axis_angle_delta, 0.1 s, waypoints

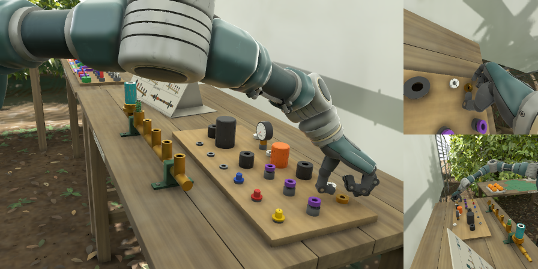R 649 -427 25, -1 0 -100, 83 -56 -1, 20, tips 17 23 106, 17 72 108, 6 44 74, -10 41 66, -21 39 60. Base. Camera 94 -815 369, 48 81 -34, 87 -49 4

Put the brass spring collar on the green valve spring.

position: 0.0 -0.1 0.1; gripper: 2.1; thumb: -0.1 0.0 -0.1; index: 0.0 0.0 0.0; middle: 0.0 0.0 0.1; ring: 0.0 0.0 0.0; little: 0.0 0.0 0.0
